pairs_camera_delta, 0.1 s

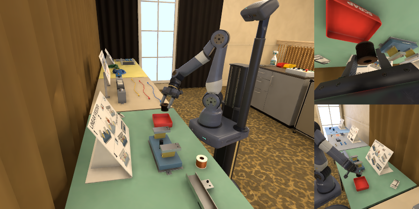R 52 8 1176, -40 91 -14, 78 25 -58, 50. Base. Camera 586, 2 -93 -38

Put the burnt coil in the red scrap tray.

position x=+4 y=-4 z=+47 rotation rx=+0.6 ry=-4.9 rz=-2.5 grip=-10 | base forward=+0 left=+0 turn_left=+0.0
